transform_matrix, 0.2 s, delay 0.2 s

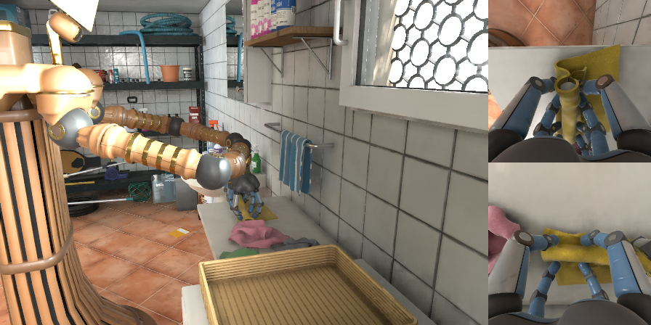R 689 -67 29, 4 0 -100, 75 66 3, 65, tips 0 -42 179, 42 0 179, 0 42 179, -43 0 179. L 701 78 28, 4 -1 -100, 76 65 2, 25, tips 0 20 176, 19 -2 175, 4 -25 177, -21 6 176. Base. Camera 264 -1393 611, 29 92 -25, 95 -31 -1
right matrix: -0.655 0.755 0.041 0.689 0.755 0.655 -0.004 -0.067 -0.029 0.028 -0.999 0.029; gripper: 0.065; thumb: 0.000 -0.042 0.179; index: 0.042 0.000 0.179; middle: 0.000 0.042 0.179; ring: -0.043 0.000 0.179
left matrix: -0.654 0.756 0.035 0.701 0.756 0.655 -0.007 0.078 -0.028 0.022 -0.999 0.028; gripper: 0.025; thumb: 0.000 0.020 0.176; index: 0.019 -0.002 0.175; middle: 0.004 -0.025 0.177; ring: -0.021 0.006 0.176
base: 0.000 0.000 0.000

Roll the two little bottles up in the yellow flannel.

right matrix: -0.655 0.755 0.040 0.689 0.755 0.656 -0.003 -0.068 -0.029 0.028 -0.999 0.024; gripper: 0.067; thumb: 0.000 -0.043 0.179; index: 0.043 0.000 0.180; middle: 0.000 0.043 0.179; ring: -0.043 -0.001 0.179
left matrix: -0.654 0.756 0.035 0.701 0.756 0.654 -0.006 0.078 -0.028 0.022 -0.999 0.028; gripper: 0.010; thumb: 0.000 0.016 0.174; index: 0.012 0.000 0.171; middle: 0.000 -0.012 0.171; ring: -0.011 0.000 0.171
